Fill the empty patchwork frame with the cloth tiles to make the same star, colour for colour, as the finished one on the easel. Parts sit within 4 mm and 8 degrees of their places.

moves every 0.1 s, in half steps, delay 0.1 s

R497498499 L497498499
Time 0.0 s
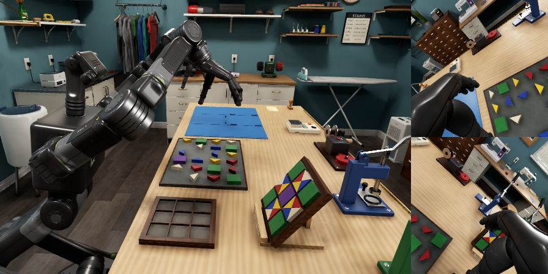C521 R512551463500600500600500506096t515488623i521606624m504606625r487607622l472604602e454546405 L491555550500600500400500494096t515512623i521394624m504394625r487393622l472396602e422549598

R495490498 L497490497e510504498
R493474499e493480503 L493474499e523506496
R490454498501500497500e486460504 L492454497501500497500e531500490
R493440499e484448509 L492442497e533490485
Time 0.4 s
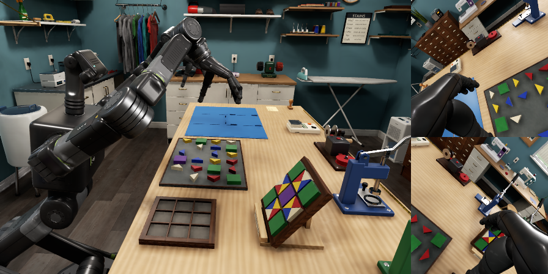C521 R512548463500600500600500506096t515488623i521606624m504606625r487607622l472604602e454545406 L491552550500600500400500494096t515512623i521394624m504394625r487393622l472396602e424549598

R495438498e483444512 L495438498e530482480
R499446498e488450512 L497446499e522478481
R501456497e491454509 L502456499e519478483
R502458499e490454507 L501458497e515478484
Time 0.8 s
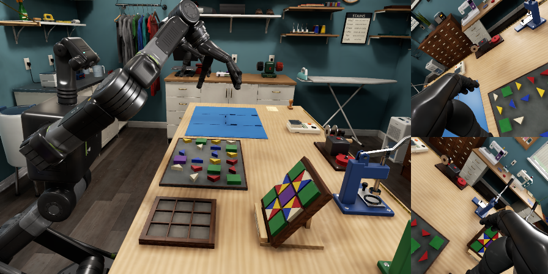C521 R511537463501600500600499506096t515488623i521606624m504606625r487607622l472604602e450534407 L490541550501600500400501493096t515512623i521394624m504394625r487393622l472396602e429546595

R501458497e490454507 L501458497e519480483
R501466497500500500500e494460505 L501462497e520486482
R501478497e497470499 L504478498501500502500e521496484
R504494498e502484499 Le519506489
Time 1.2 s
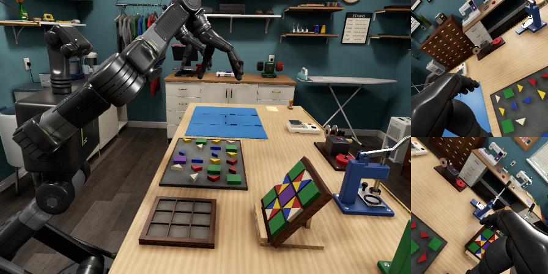C521 R512529463501600500600499506096t515488623i521606624m504606625r487607622l472604602e449526408 L491534550501600500400501494096t515512623i521394624m504394625r487393622l472396602e432542592

hold
L499500498500500500500
R496496500500500500500
hold
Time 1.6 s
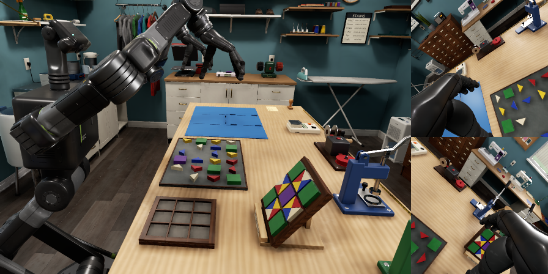C521 R513530463500600500600500506096t515488623i521606624m504606625r487607622l472604602e449524408 L492534550500600500400500494096t515512623i521394624m504394625r487393622l472396602e435543591

R495494498 B500500499
B500500492
B500500479
B500500463
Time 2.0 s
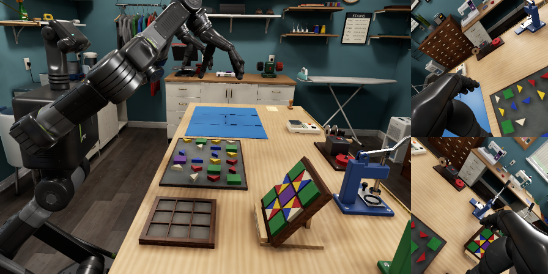C521 R512530462500600500600500505096t515488623i521606624m504606625r487607622l472604602e448524408 L492534549500600500400500495096t515512623i521394624m504394625r487393622l472396602e435543590

B500500449
B500500437
B500500428
B500500425
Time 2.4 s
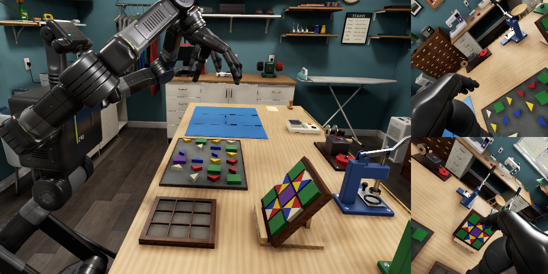C521 R507530440500600500599500490096t515488623i521606624m504606625r487607622l472604602e437524398 L501534530500600500401500510096t515512623i521394624m504394625r487393622l472396602e449543581

B500500425
B500500426
B500500432
B500500442
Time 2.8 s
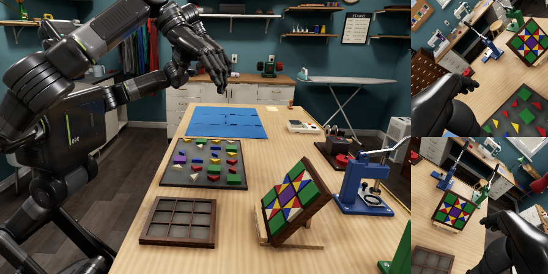C521 R495530412500600500595500469096t515488623i521606624m504606625r487607622l472604602e417524386 L508534501500600500405500531096t515512623i521394624m504394625r487393622l472396602e468543562

B500500455
B500500469
B500500486
hold
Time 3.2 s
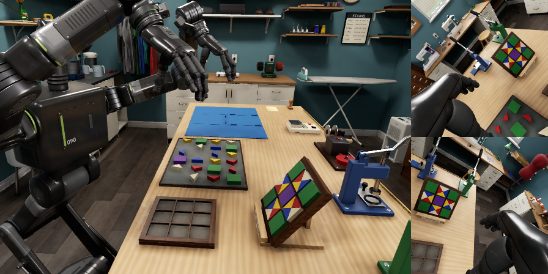C521 R485530398500600500591500458096t515488623i521606624m504606625r487607622l472604602e404524380 L509534485500600500409500542096t515512623i521394624m504394625r487393622l472396602e478543548

hold
hold
hold
hold
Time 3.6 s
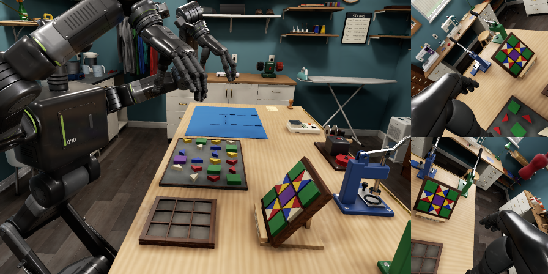C521 R486530399500600500591500458096t515488623i521606624m504606625r487607622l472604602e403524380 L509534485500600500409500542096t515512623i521394624m504394625r487393622l472396602e478543547

hold
Li501500500r500505501
Lm501500500r500528499l501515506
Li502500500m502500500r501560478l505546502
Lr502557452l507562477
Lr504531448l505545454
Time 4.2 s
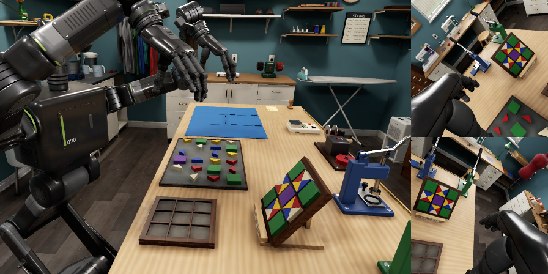C521 R486530399500600500591500458096t515488623i521606624m504606625r487607622l472604602e403524380 L509534485500600500409500542096t515512623i522395624m505394625r486429618l473417609e478543547

Lr502506469l503516459
Lr500500489l501501482
Lr500500498l500499494
L495504502500502500500t500496501i500507501m500504500r500500499l501499497
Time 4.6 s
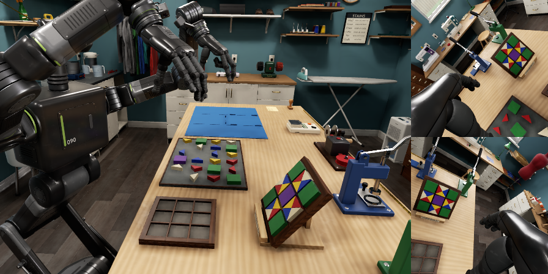C521 R486530399500600500591500458096t515488623i521606624m504606625r487607622l472604602e403524380 L509534485500600500409500542096t515512623i523394624m506394625r490460567l478461563e478543547

L487518510500510500500t500490501i500513501m500510500e496510530
L476542520500520500500t500489501i501514500m500512500e491520561
L464568532500534500500t500487500i501505500m500512500e479530595
L455590540500544500500t500495500i500504500m500505500e470546613
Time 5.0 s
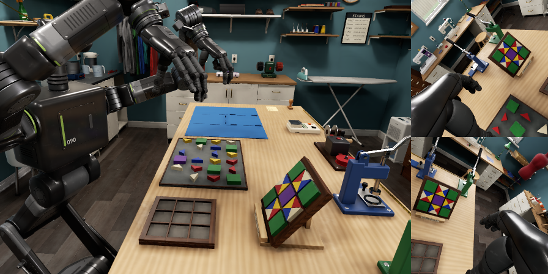C521 R486530398500600500591500458096t515488623i521606624m504606625r487607622l472604602e403524380 L507538486500600500412500547082t515503624i523408625m506403625r490460566l479461560e477545553

L451604547500550500500t500495500m500505500e464564615
L447612548498552501500t500495500i500505500e455572608
L447614548498552501500t500499500i500501500m500501500e449578600
L446614546501552502500t499500500m500501500e443574592
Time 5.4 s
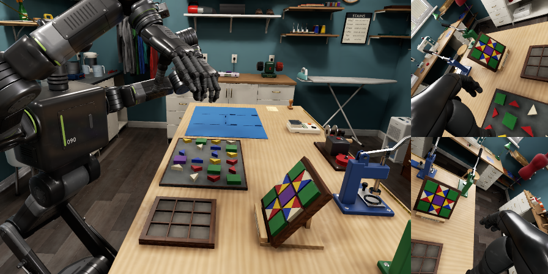C521 R486529399500600500591500458096t515488623i521606624m504606625r487607622l472604602e403524380 L499557495501600500430500572068t515495624i524412625m506411625r490460566l479461560e471555573

L446612546501552502500t500501500e433558585
L446614545500552500500e419540587
L448614546500550500500e414522581
L450616545500548500500
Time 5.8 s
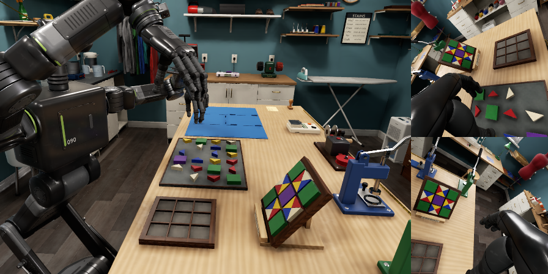C521 R486530399500600500591500458096t515488623i521606624m504606625r487607622l472604602e403524380 L489579503500600500458500591068t515495624i524412625m506412625r490460566l479461560e458567591

L453616541501546502500
L456616538500544500500
L460612533500540500500
L468604530500532500500
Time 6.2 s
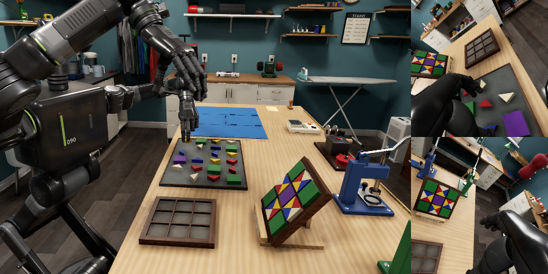C521 R485529399500600500591500458096t515488623i521606624m504606625r487607622l472604602e403524380 L480601512500600500488500599068t515495624i524412625m506412625r490460566l479461560e443567602

L478582519500522500500
L487556510500512500500
L495528502
hold
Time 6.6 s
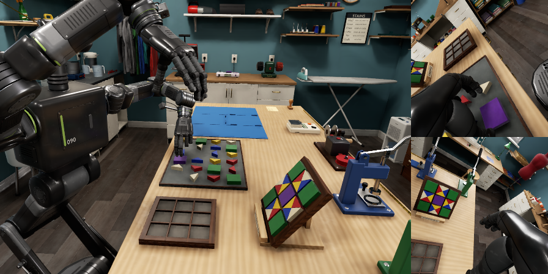C521 R485529399500600500591500458096t515488623i521606624m504606625r487607622l472604602e403524380 L475618516500600500504500600068t515495624i524412625m506412625r490460566l479461560e438566605

hold
hold
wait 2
L497494497
hold
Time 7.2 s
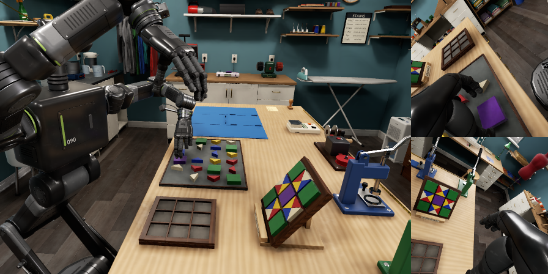C521 R486529399500600500591500458096t515488623i521606624m504606625r487607622l472604602e403524380 L475620516500600500504500600068t515495624i524412625m506412625r490460566l479461560e438566605

hold
hold
R494498492 L499516498
R490498483 L502534499
R483498468 L500540500
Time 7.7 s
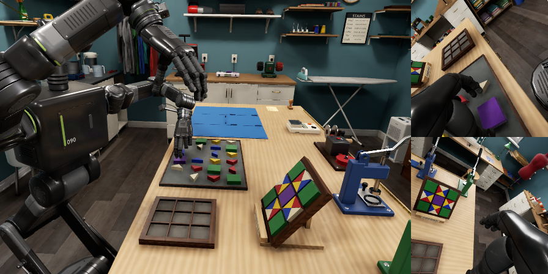C521 R485529398500600500591500458096t515488623i521606624m504606625r487607622l472604602e403524380 L475620516500600500504500600068t515495624i524412625m506412625r490460566l479461560e438566605

R477500455 L497528499t500498500i500502500m500502500
R470500439 L497516499t500495500r500500499l500500499
R463498429 L497508499t500498500i500502500r499500500l500501500
R458498418 Lt500495500i500505500m500505500r500500501
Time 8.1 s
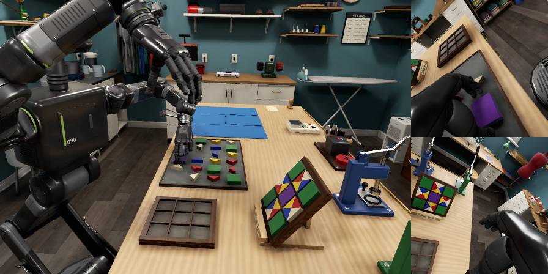C521 R482530391500600500591500458096t515488623i521606624m504606625r487607622l472604602e399525376 L475626516500600500504500600064t515493624i524413625m506413625r490460566l479461560e439567604

R456498412 Lt500495500i500505500r500500501
R454498404 L499496498i500505500m501505500
R454498402 L499490498t500496500i500505500m501505500
R453498401 L498474496t500496500i500505500m500505500
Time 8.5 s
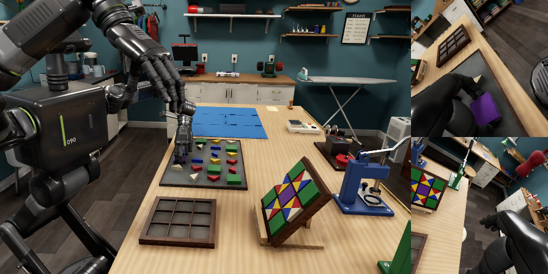C521 R474530375500600500591500458096t515488623i521606624m504606625r487607622l472604602e391528368 L475627516500600500504500600054t515488624i524419625m506418625r490460566l479461560e439567604

R451498402 L498458490499502498500t500501500i500505500m500505500
R452498403 L501448460t500498500i500501500m500501500r500500499
R454498409 L505448425497502497500t500492499i500501499m500502499r500500498l500499498
R458500413 L508458393497500497500t501486499i500503500m500503499r500500497l501500497
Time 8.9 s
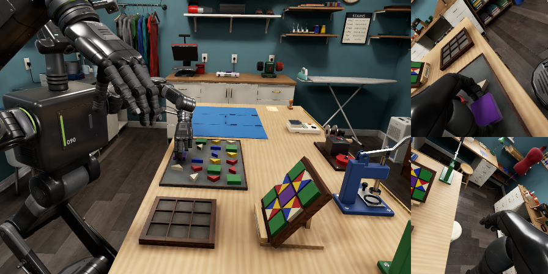C521 R466529356500600500591500458096t515488623i521606624m504606625r487607622l472604602e384531363 L476621514501600500505500600051t515488624i524423625m507422626r490460566l479461560e440568604

R464500422 L511476379496500495500m500504499r500500497l501500497e596542426
R469500431 L511490370494500496500t500488499i499507500m500507499r500500497l501499497
R474498444 L511496370493500494500i499508499r500500497l501500497
R480498461 L509498371493500494500r500500497l500500498
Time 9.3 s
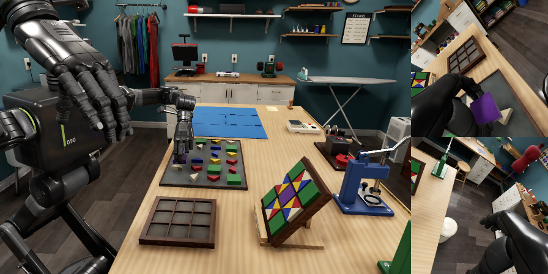C521 R459530341500600500591500458096t515488623i521606624m504606625r487607622l472604602e379533360 L478615492503600497505503600048t515485624i524421626m507421625r490460563l479461556e458576590

R485498476 L507498370495502494500i500506499r500500497l500500498
R491498491 L508498369493502494500
R495498498 L509498371493500494500t501487498r500499497l500499498
L509500371493500494500
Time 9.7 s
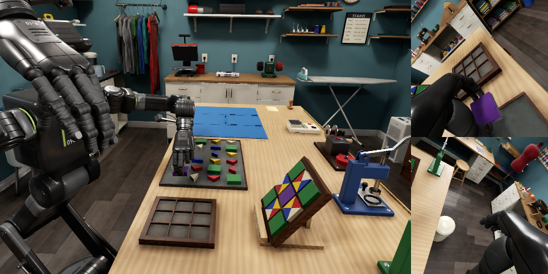C521 R456530335500600500591500458096t515488623i521606624m504606625r487607622l472604602e378533360 L480615466506600494506506600048t515486625i524422625m507422625r490460559l479460553e473582569

L509498371493500494500e536508381
L510498372493502494500i499506499r499499499l500499499
L511498374493500494500
L511502379493500494500
